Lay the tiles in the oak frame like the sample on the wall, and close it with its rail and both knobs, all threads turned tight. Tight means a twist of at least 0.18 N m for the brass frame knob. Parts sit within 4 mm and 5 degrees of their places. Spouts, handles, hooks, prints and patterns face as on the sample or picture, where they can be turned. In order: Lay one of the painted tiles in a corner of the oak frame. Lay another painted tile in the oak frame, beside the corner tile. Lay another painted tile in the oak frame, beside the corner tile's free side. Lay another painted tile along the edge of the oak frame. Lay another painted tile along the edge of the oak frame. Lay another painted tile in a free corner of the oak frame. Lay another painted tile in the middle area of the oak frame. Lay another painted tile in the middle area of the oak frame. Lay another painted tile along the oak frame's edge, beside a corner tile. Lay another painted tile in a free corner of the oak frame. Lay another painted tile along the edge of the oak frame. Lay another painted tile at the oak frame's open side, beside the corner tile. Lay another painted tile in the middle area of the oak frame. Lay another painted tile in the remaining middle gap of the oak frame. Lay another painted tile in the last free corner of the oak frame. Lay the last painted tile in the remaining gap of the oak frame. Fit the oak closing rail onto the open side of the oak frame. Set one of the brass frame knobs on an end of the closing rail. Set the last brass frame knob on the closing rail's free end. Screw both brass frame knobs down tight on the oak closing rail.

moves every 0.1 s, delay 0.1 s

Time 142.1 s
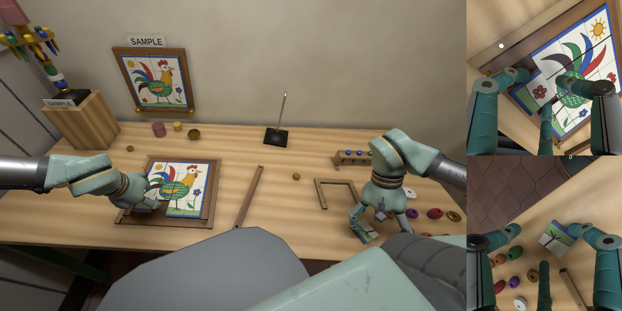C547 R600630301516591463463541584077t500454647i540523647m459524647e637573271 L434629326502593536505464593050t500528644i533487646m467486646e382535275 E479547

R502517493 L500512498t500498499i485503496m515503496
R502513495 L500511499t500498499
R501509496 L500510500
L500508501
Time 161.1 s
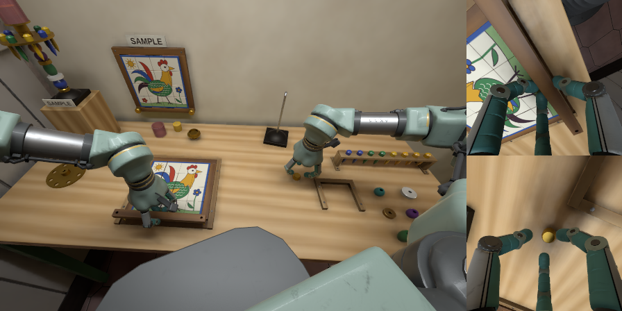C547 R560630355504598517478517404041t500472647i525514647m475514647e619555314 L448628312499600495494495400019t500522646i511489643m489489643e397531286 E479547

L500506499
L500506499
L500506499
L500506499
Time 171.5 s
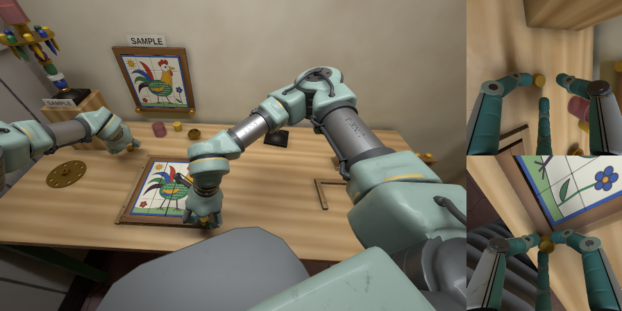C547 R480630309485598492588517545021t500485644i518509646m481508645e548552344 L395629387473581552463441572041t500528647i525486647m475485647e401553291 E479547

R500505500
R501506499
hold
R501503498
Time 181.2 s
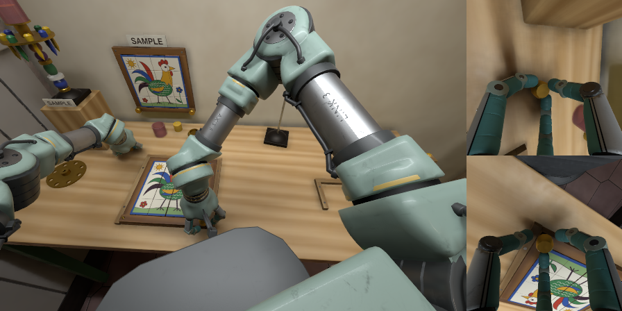C547 R480632309500600500400500506038t500473646i524513647m477513646e525527337 L393637391474581553463441572021t500515643i519492645m481493645e406562294 E479547

L502495497500499500500
L502485495500497500500
L503473491500492500500
L508460477499478500500e495465499
L514453461499464500500e499454499
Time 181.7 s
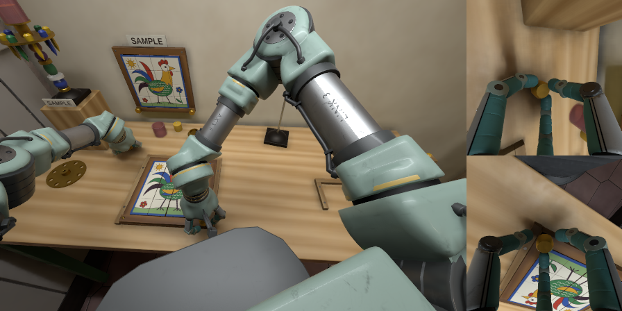C547 R480632309500600500400500506038t500473646i524513647m477513646e525527337 L394633390471581551459441570021t500515643i519492645m481493645e405556293 E479547

L520455446500452500500
L522465438500447501500
L524478434499444500500
L524487433499444500500
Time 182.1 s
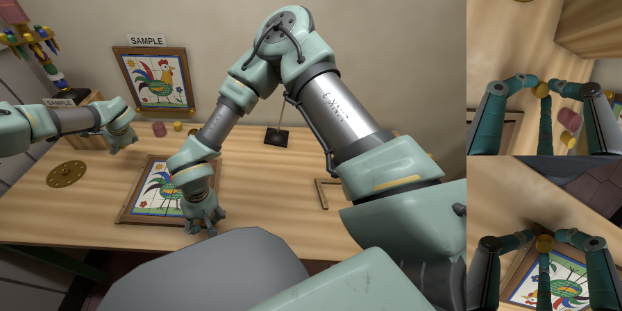C547 R480632309500600500400500506038t500473646i524513647m477513646e525527337 L399619372450581530429441539021t500515643i519492645m481493645e407540294 E479547

L525493433499443500500
L526498433499443500500
L527502432499443500500
L527507431498444499500
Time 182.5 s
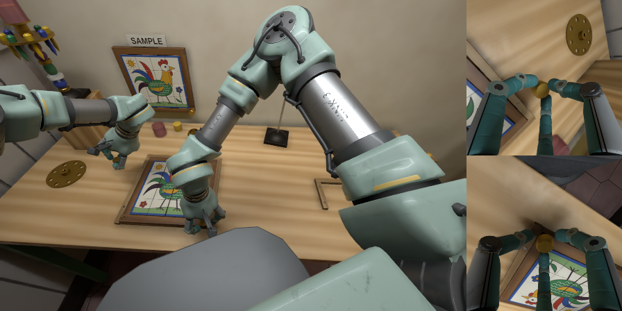C547 R480632309500600500400500507038t500473646i524513647m477513646e525527337 L406617349442581493420442487021t500515643i519492645m481493645e412537296 E479547

L528516431498445499500
L527524434499447499500
L523527445499457499500
L517523458499468500500
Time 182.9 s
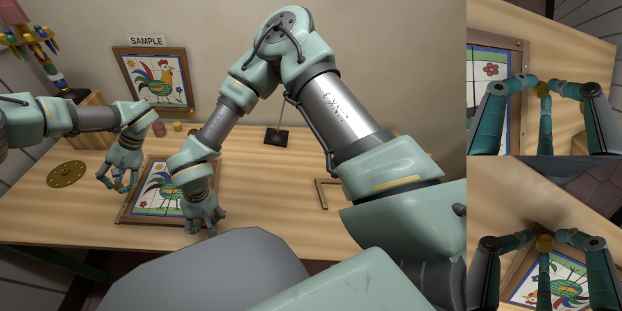C547 R480632309500600500400500506038t500473646i524513647m477513646e525527337 L416623325458582460442442442021t500515643i519492645m481493645e407543295 E479547

L510514475499482500500
hold
hold
L502499499
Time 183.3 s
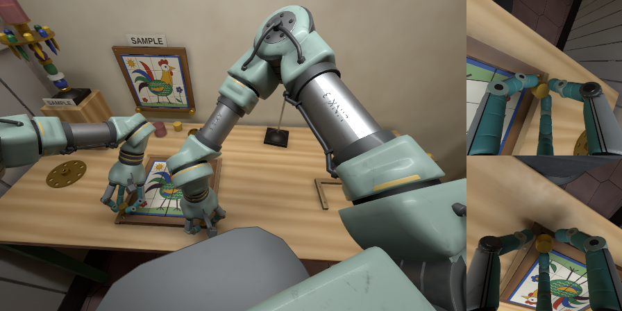C547 R480632309500600500400500507038t500473646i524513647m477513646e525527337 L420628317468581451456442432021t500515643i519492645m481493645e404548293 E479547

hold
hold
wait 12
L500499497
L499500495
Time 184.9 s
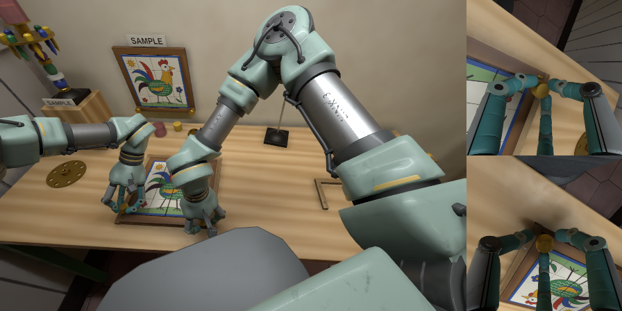C547 R480632309500600500400500506038t500473646i524513647m477513646e525527337 L420628317468581451456441432021t500515643i519492645m481493645e404548293 E479547

L499501493
L499501492
L499501492
L499500492
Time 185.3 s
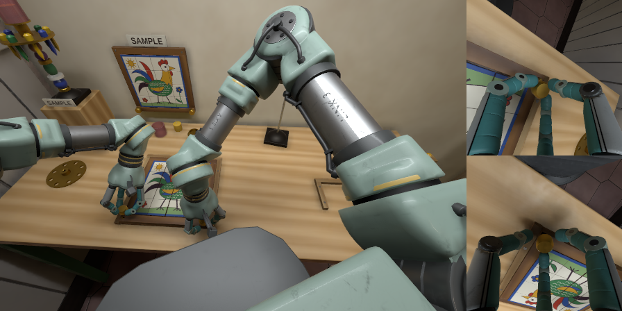C547 R480632309500600500400500506038t500473646i524513647m477513646e525527337 L419628315468581451456441432021t500515643i519492645m481493645e402548292 E479547

L499501492
L498500493
L499502494
L499503496
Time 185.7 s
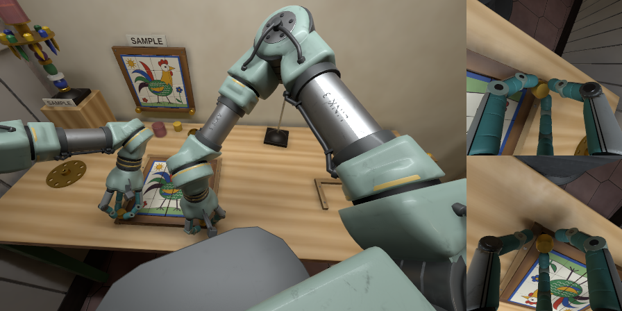C547 R480632309500600500400500506038t500473646i524513647m477513646e525527337 L419629313468581451456442432021t500515643i519492645m481493645e400548291 E479547

L500505497
L500506499
hold
L501502499
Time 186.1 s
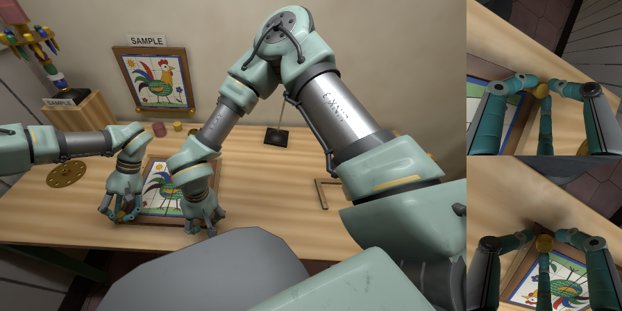C547 R480632309500600500400500507038t500473646i524513647m477513646e525527337 L418631312468581451456442432021t500515643i519492645m481493645e400550291 E479547

hold
hold
L500500499501500499500i492501497m508501497
L500500499502500498500i496500499m504500499
L500500499505499497500i500499500m500499500
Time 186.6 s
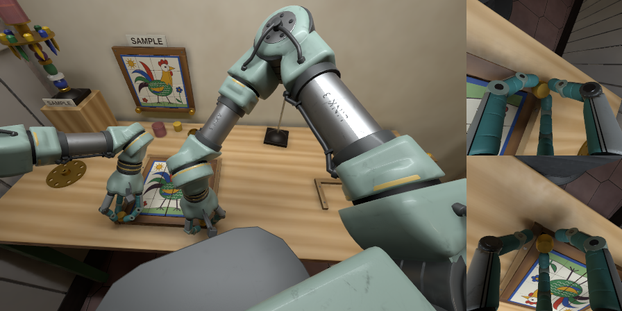C547 R480632309500600500400500507038t500473646i524513647m477513646e525527337 L418632312469581451456442432021t500515643i519493645m481494645e399550291 E479547

L500500498507499495500t500502500i501499500m498499500
L500499498512499493500t500503500i502498500m497498500
L499499498515498490500t500504500i503497500m497498500
L499498498521497487500m498498500
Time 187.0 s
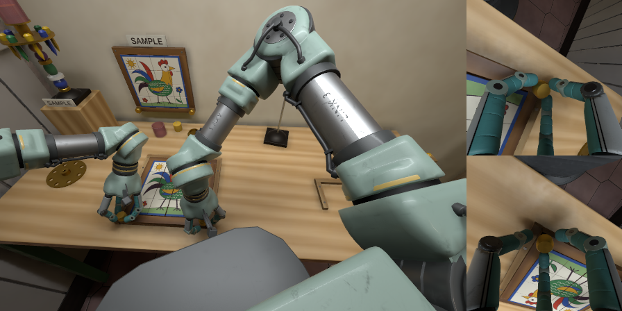C547 R480632309500600500400500506038t500473646i524513647m477513646e525527337 L418632312474587459453451426025t500518644i521492645m479493645e392550285 E479547

L499498497526497484500i501499500
L499498496530497483500t500502500
L500497496529497483500
L500497498521497488500
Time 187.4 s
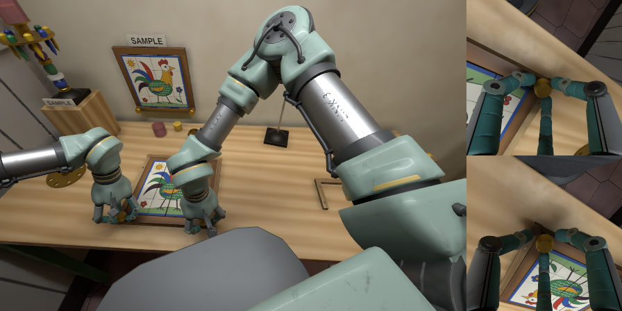C547 R480632309500600500400500506038t500473646i524513647m477513646e525527337 L419632312492599487450485415030t500520644i523491645m478491645e376555268 E479547

Lt500503502i500498501m499498501
Lt500504502i500497501m499496501
Lt500505502i501497501
Li501498501
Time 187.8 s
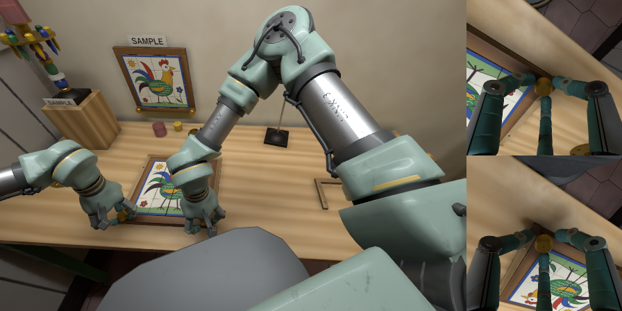C547 R480632310500600500400500506038t500473646i524513647m477513646e525527337 L419632313501600501451501413034t500524645i523489646m477489646e372557262 E479547

Rt500504500i496498500m503499500 Lt500498501i497500501m503500501
R500499499500502500500t500512500i489494500m510495500 L501499498500502500500t500490501i490504501m509504501
R500499500500504500500 L502499498500504500500i489505500m510505501
R500499501500507500500t500511500i490495500m510494500 L502499499500508500500t500492500
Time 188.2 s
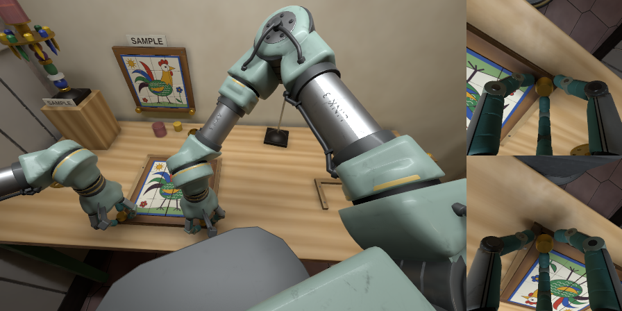C547 R480632309500600500400500507026t500480647i518510647m481511647e525527337 L419632313501600500450501413027t500521647i519489647m481489647e372557262 E479547

R501499500500511500500t500502498i496498497m503498498 L502498500500512500500t500497498i495503497m504502497
R501499500500522500500t500507495i489495493m509494494 L502499500500522500500t500493495i490507493m510505493
R501500500500535500500t500512492i483491489m514491490 L501499500500534500500t500488493i485510490m516508490
R501499500500551500500 L501498500500550500500t500492496i491507494m511504494
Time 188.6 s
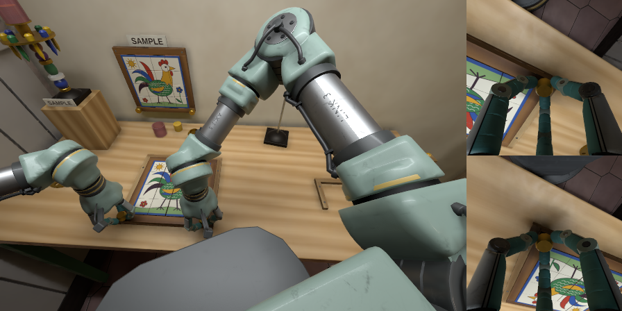C547 R480632310500600500403500524022t500481646i517509647m484510646e526529338 L419632313501600500436501423022t500519646i516490647m483491646e372556263 E479547

R501498500501563500500i484492491 L501497499501563501500e503483506
R501498499501570500500m512492493 L501497500501571501500
R501498499501573500500 L502497500501573500500i491507495
R501498499500574501500i484493492 L501498500500574500500t500492496i490508494
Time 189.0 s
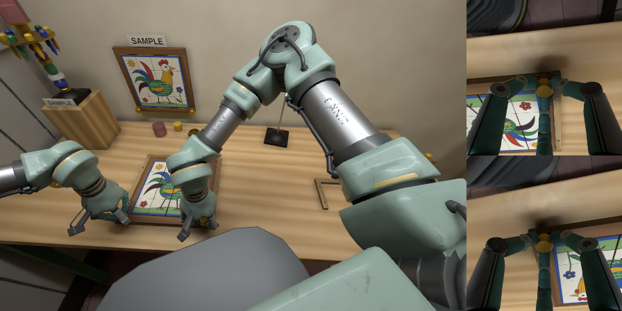C547 R480632310501600500443500582021t500481646i517508646m484509646e529535340 L419632313500600500401500485022t500519646i516490646m483491646e373551264 E479547

R501498500500574501500 L501497499500574500500t500491495i488509493m512505494
R501498500500574501500 L501497499501574500500t500489495i486509492m513506493e506484507
R501498500500574500500 L502497499501574500500i486510492m514507493
R501498500500574500500 L502497499501574500500
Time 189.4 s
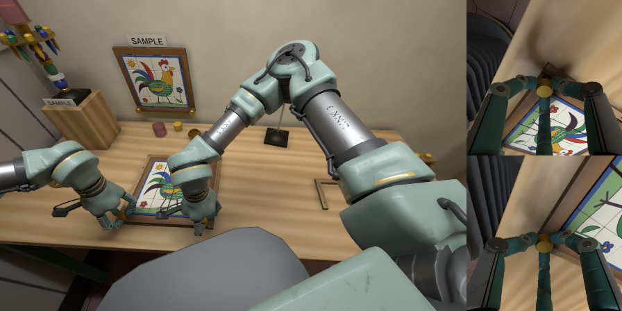C547 R480632310500600500526500596021t500481646i516509646m484509646e534543342 L419633312501600500424501565021t500519646i516491646m484491646e374545265 E479547

R501498499500574500500 L501497499501574501500
R501498499501574500500 L501497500501574501500
R501498499500574500500i486492492m514491492 L501497500500574500500
R501498499500574500500 L501497500500574500500e507487507
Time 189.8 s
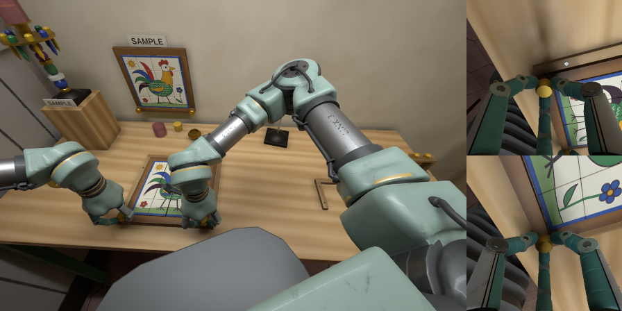C547 R480633310500600500591500542021t500481646i516509646m483509646e537551343 L419633312500600500501500600021t500519646i517491646m484491646e376541267 E479547

R501498499500574500500 L501497500500574500500
R501498499500574500500 L502497499501574500500
R501498499500574500500 L502498499501574500500
R501498499500574500500 L502497499501574500500
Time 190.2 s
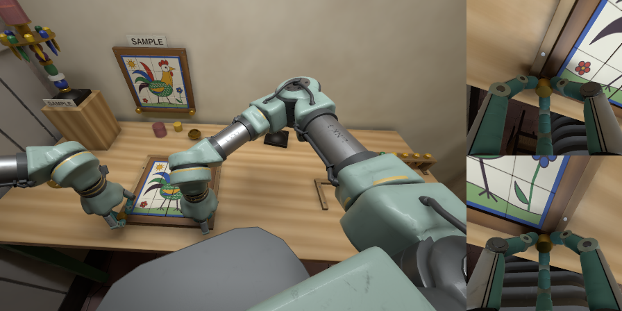C547 R480633310500600500591500458021t500481646i516509646m483509646e540561343 L419633313501600500577500564021t500518646i517491646m484491646e378537268 E479547

R501498499501573500500 L501497499501574500500e503496502
R501498500501573500500 L501497499500574500500
R501498500500574500500 L501498499500574500500e502500502
R500498500500574500500 L502497499500574501500e501502502
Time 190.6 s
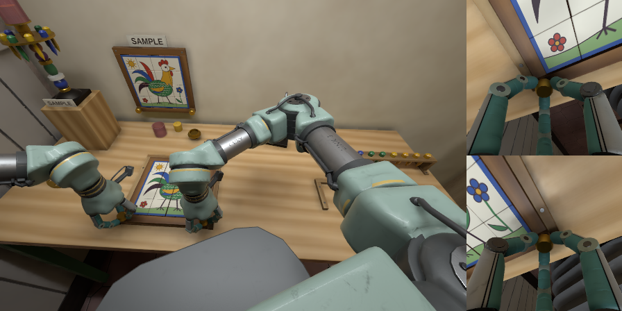C547 R480632310500600500527500404021t500482646i516509646m484510646e542569342 L419632313501600500598499482021t500518646i516491646m484491646e379535269 E479547

R500498500500574500500 L502498499501574500500
R500498499500574500500 L502498499501574500500e501502502
R500498499500574501500 L501498499501574500500e500502501
R501498499501574501500 L501498499500574501500
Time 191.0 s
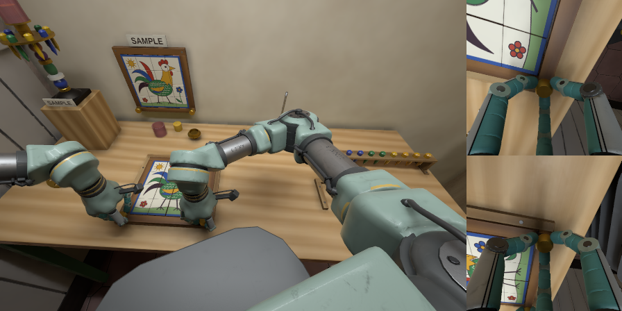C547 R480632310500600500443500418021t500481646i517509646m484510646e543579340 L419633313501600500550500413021t500518646i516491646m483491646e378535269 E479547

R501498500501569500500 L501498499500570501500
R500498499500549500500 L501497499500550500500
R500498500500526500500 L501497499500527500500
Lt500493497i492508495m510504495
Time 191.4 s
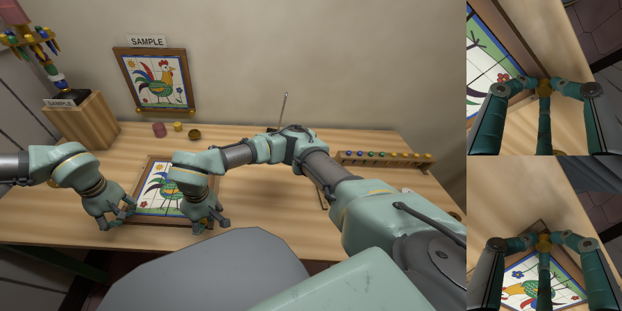C547 R480633310500600500403500477021t500481646i517509646m484510646e543587337 L419633313500600500479500402021t500519646i516491646m483491646e379534269 E479547

Ri484492492m512490493
hold
hold
hold
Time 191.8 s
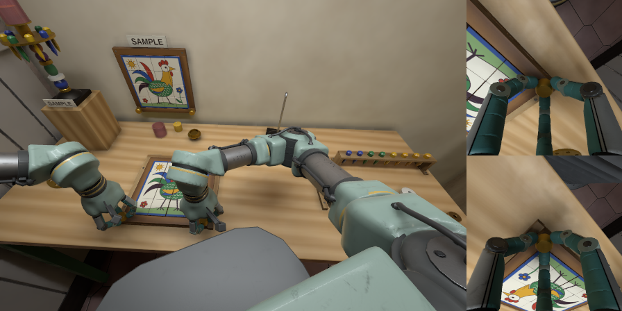C547 R480633310500600500402500481021t500481646i517509646m484509646e543587337 L419633313500600500475500403022t500519646i517491646m483491646e379534270 E479547

L502497499
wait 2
R501498500500495500500t500506498i492496496m506495497 L502496499500495500500t500496498i496504498m505502498
R501497500500489500500t500501500i500500501m501500500 L502496499500489500500t500500499i500499500m501500500
R501497500500479500500t500499500i501501500m499501500 L502496499500480500500t500501500i501499500m499499500
R501497500500469500500t500498500i502501500m498502500 L501496499500470500500t500503500i502498500m498499500
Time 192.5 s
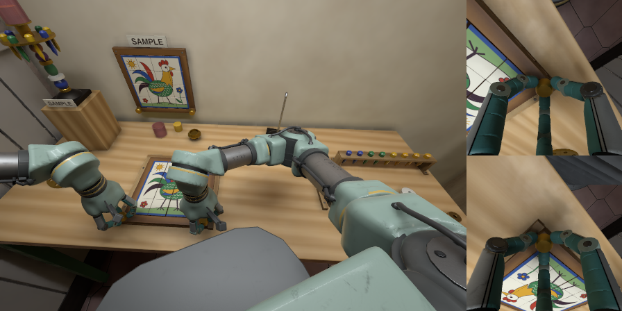C547 R480633310500600500403500475023t500480646i518509647m483509646e543585338 L419633313500600500482500402024t500520646i518491646m482490647e379534270 E479547

R501497499500453500500t500496499i503501499m497502499 L501496499500454500500t500504500i503498500m497499499
R501497499500439500500t500494500i505503500m495503500 L500497499500439500500t500506500i505497500m495498499
R501498499500429500500t500495500i505503499 L500498499500429500500i505497500m496498500
R501498499500425500500i503503500m496502501 L500498499500426500500
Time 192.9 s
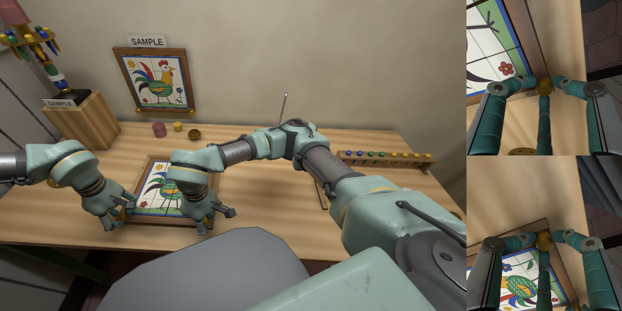C547 R480632310500600500432500427032t500475646i522511647m480512646e542578340 L419632313501600500537500407033t500525646i521489646m478488646e377537268 E479547

R501498499500425500500 L501499499500425500500i502498500
R501498499500425500500 L501499499500425500500
R501499499500425500500m499501500 L501499499500425500500m500499500
R501499499500425500500 L501498499500425500500
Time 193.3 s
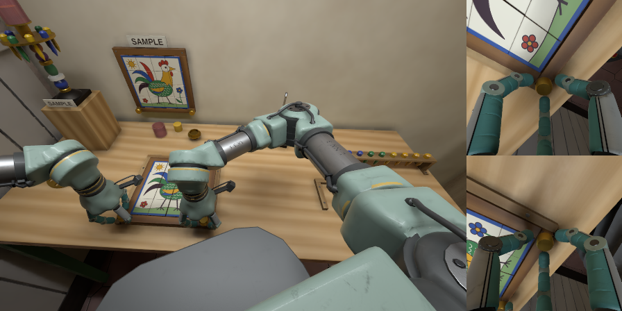C547 R480632310500600500513500401037t500473646i523514646m477513646e541567343 L419632313500600500595500469037t500527646i524487646m477487646e375541267 E479547

R501499499500425500500 L501498499500425500500e498512499
R501499499500425500500 L501499499500425500500
R501499499500425500500 L501499500500425500500
R501499499500425500500 L501499500500425500500
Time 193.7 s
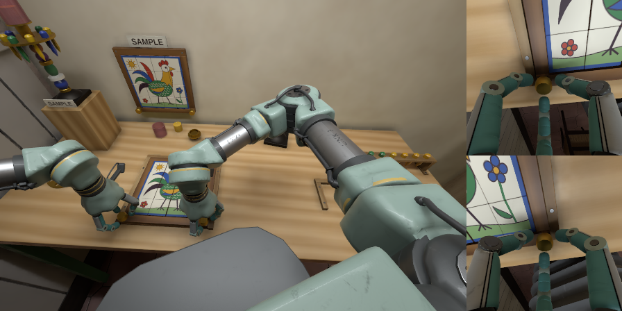C547 R480632310500600501585500448038t500473646i523514646m476514646e539558344 L419632313500600500584500554038t500527646i524486646m477486646e374546265 E479547

R501498499500425500500 L501499499500425500500
R501498499500425500500 L501499499500425500500
R501499499500425500500 L501498499500425500500
R501499499500425500500 L501498499500425500500
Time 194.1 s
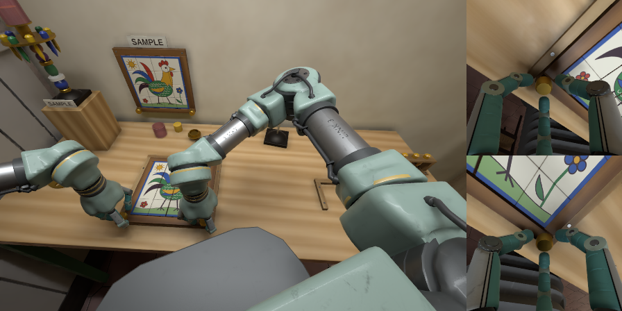C547 R480632310500600501594500533038t500473646i523514646m476514646e536549343 L419632313500600500512500599038t500527646i524486646m477486646e373552264 E479547

R501499500500425500500 L501498499500425500500e499515498
R501498500500425500500 L501499499500425500500
R501499500500425500500 L501499500500425500500
R501498499500425500500 L501499499500424499500
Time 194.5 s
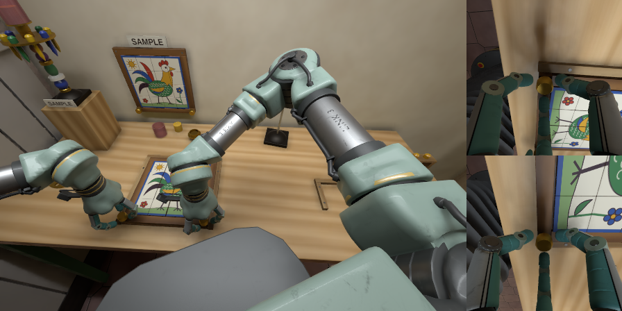C547 R480632310500600500535500594038t500473646i523514646m476514646e533540342 L419631313500600500431500572038t500527646i524486646m477486646e372557262 E479547

R501499499500425500500 L501499500500424500500
R501499499500425500500 L501499499499425500500
R501501499500425500500 L501500499499425500500
R501501500500429500500 L501501499500429500500e502517499
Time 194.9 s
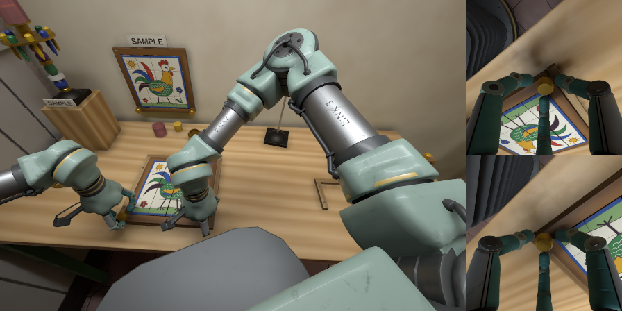C547 R480632310500600500449500586038t500473646i523514646m476514646e529533340 L419632313500600500400500492038t500527646i524486646m477486646e372563261 E479547

R501501499500450500500 L501501499500449500500
R501500500500474500500
R501500499500492500500 L501499500500492500500
L501499500
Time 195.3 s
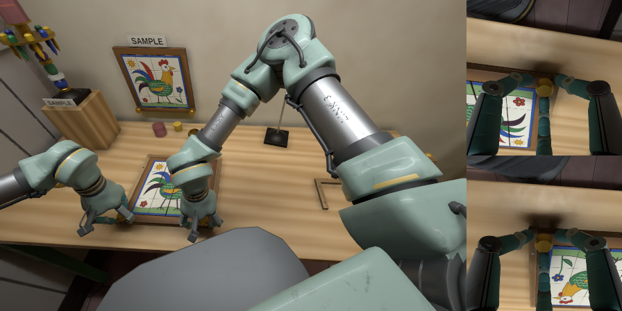C547 R480632310500600500412500547038t500473646i523514646m476514646e527530339 L419632313501600500420500440038t500527646i524486646m477486646e372566261 E479547

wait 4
L502499499
hold
hold
L501499500
hold
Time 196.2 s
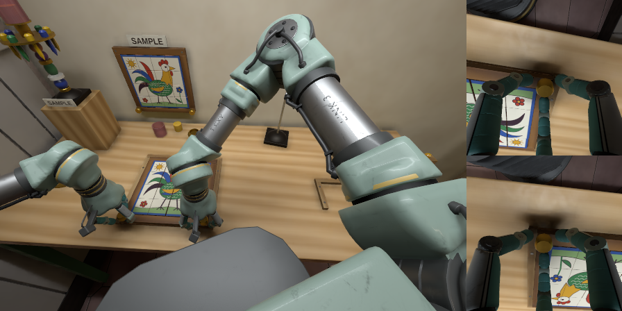C547 R480632310500600500411500546038t500473646i523514646m476514646e527530339 L419632313500600500420500440038t500527646i524486646m477486646e372566261 E479547

hold
R502498500500502500500t500507500i493496500m507496500 L500499500500502500500t500493500i493504500m507504500
R502498500500504500500t500511500i490494500m510494500 L500499500500504500500t500489500i490506500m510506500
R502498500500507500500t500511500i490494500m510494500 L500499500500507500500t500489500i490506500m510506500
R502498499500511500500t500503500i498499500m503499500 L501498500500511500500t500497500i497501499m502501499
R501499499500522500500t500503497i495497496m504498497 L501498500500522500500t500498498i496502497m504502497
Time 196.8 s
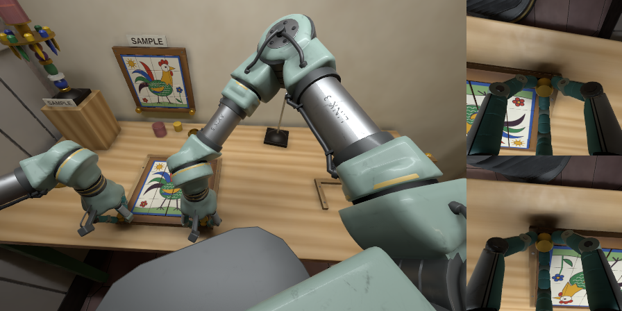C547 R480632310500600500414500551023t500481647i518510648m483510647e527530339 L419632313501600500417500445023t500520647i517490647m483490648e372566261 E479547

R501499499500535500500t500507495i489494493m509494494 L501499500500535500500t500493495i490506493m511506493
R501499499500551500500t500509495i486492492m512492493 L501499500501551500500t500489494i486510491m515508491
R501498499500563500500t500507497i490495495m508494495 L501498500501563500500
R501498499500570500500 L501497499501570500500i487509493m513507493
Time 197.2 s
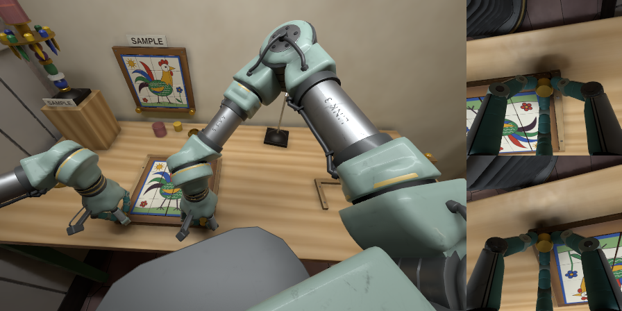C547 R480632310500600500443500582022t500481646i517509646m484510646e530534340 L419633313501600500401501485021t500519645i516490646m484491645e372562261 E479547

R501498499500573500500 L501497499501573500500
R501498500501574500500t500507497i489495495m508493495 L501497500501574500500
R501498500501574500500t500509496i488494493m510493494 L501497500501574501500
R501498500501574500500t500510496i486493493m511492494 L501497500501574501500e504479508
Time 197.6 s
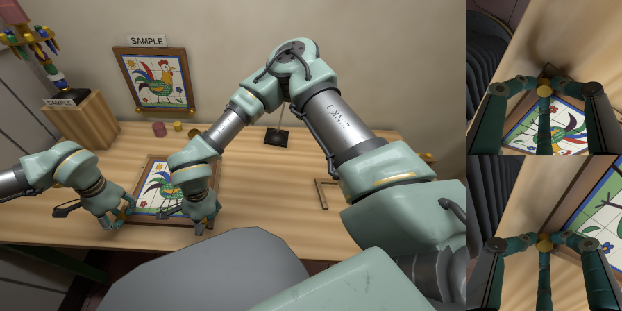C547 R480632310500600500525500597022t500481646i517509646m484509646e533542342 L419633313501600500424501564021t500519645i516490646m484491645e372557262 E479547

R501498500500575500500t500511495i486492492m512492493 L501498500501574501500
R501498499500575500500i486493493 L501498500500575500500
R501498500500575500500 L501497500500575500500i488510492m513506493
R501498500501574500500 L501497500500574500500
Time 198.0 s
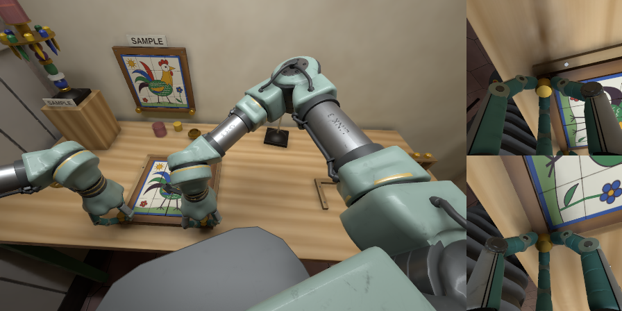C547 R480632310500600500590500543021t500481646i516509645m484509645e537550344 L419633313500600500500500600021t500519645i516490646m484491645e373550264 E479547

R501498500501574500500 L501497500501574500500
R501498499501574500500 L501498500501574500500
R501498500500574500500 L501497500501574500500
R501498500500574501500 L501497500501574500500
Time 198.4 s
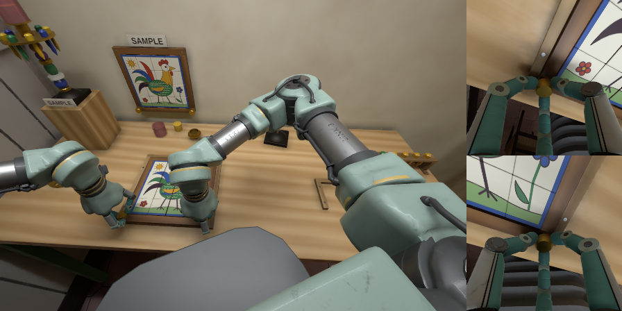C547 R480632310500600500591500458021t500481645i516510646m484509645e539559344 L419633313501600500577499564021t500519645i516490645m484491645e374546266 E479547

R501498500500574500500i487491493m513492493 L501497500501574500500
R501498499500574500500 L501497500501575500500
R501498499500574500500 L502498500500575501500i489510493m514506493
R501498500500574500500 L502498500500574501500e508484508
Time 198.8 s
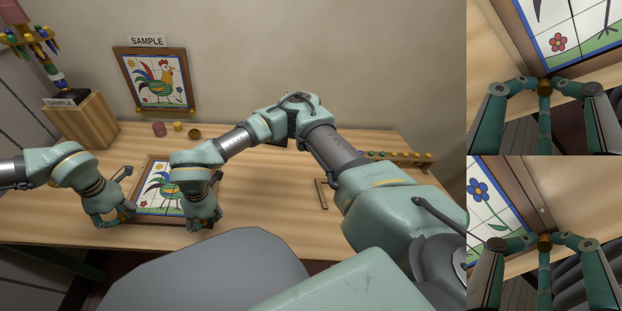C547 R480632310500600500527500404021t500481645i516510646m484510646e542569343 L419633313501600500598499482021t500519645i516491645m484491645e376541267 E479547

R501498500500574500500 L502497500500574501500
R501498500500574500500 L501497500501574500500
R501498499501574500500 L502498500501575500500
R501498499501574500500 L501498500501574500500
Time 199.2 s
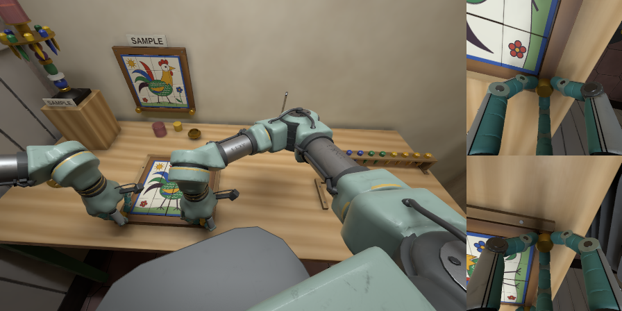C547 R480632310500600500443500418021t500482645i517509646m484510645e543578340 L419633313500600500550500413021t500519646i517491645m484491645e378536269 E479547

R501498499500570500500 L502498499500570500500
R501498500500550500500t500506497i491494495m506493496 L502497499500550500500
L502497499500527500500
R501498499500508500500
